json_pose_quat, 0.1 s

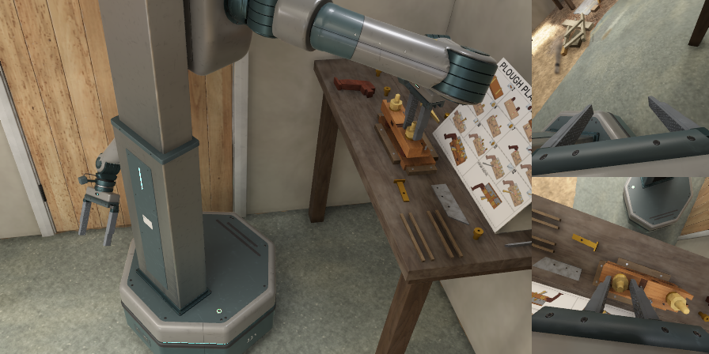R 437 -459 908, 0 0 -100, 41 91 0, 43. L -256 251 392, -56 -31 -77, -17 95 -26, 128. Base. Camera -753 -1030 1845, 53 51 -67, 71 -70 3
{"right": {"position": [0.437, -0.459, 0.908], "rotation": [0.002, -0.210, -0.978, -0.002], "gripper": 0.043}, "left": {"position": [-0.256, 0.251, 0.392], "rotation": [0.303, 0.042, -0.940, 0.150], "gripper": 0.128}, "base": [0.000, 0.000, 0.000]}

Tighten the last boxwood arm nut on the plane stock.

{"right": {"position": [0.437, -0.459, 0.907], "rotation": [0.003, -0.210, -0.978, -0.002]}, "left": {"position": [-0.256, 0.252, 0.392]}}
